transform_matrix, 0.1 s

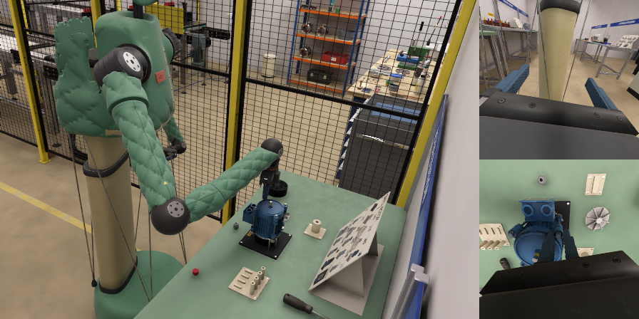R 629 -152 189, -1 -1 -100, 13 99 -1, 18. L -27 354 -4, -38 -92 4, -92 37 -10, 110. Base. Camera 656 -1449 1036, -10 88 -47, 99 15 7
right matrix: -0.991 0.130 -0.007 0.629 0.131 0.991 -0.010 -0.152 0.005 -0.011 -1.000 0.189; gripper: 0.018
left matrix: -0.083 -0.921 -0.379 -0.027 0.074 0.374 -0.924 0.354 0.994 -0.105 0.037 -0.004; gripper: 0.110
base: 0.000 0.000 0.000

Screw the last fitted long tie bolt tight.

right matrix: -0.927 -0.375 -0.001 0.629 -0.375 0.927 -0.001 -0.153 0.001 0.000 -1.000 0.190; gripper: 0.024
left matrix: -0.083 -0.921 -0.380 -0.027 0.073 0.374 -0.924 0.354 0.994 -0.105 0.036 -0.004
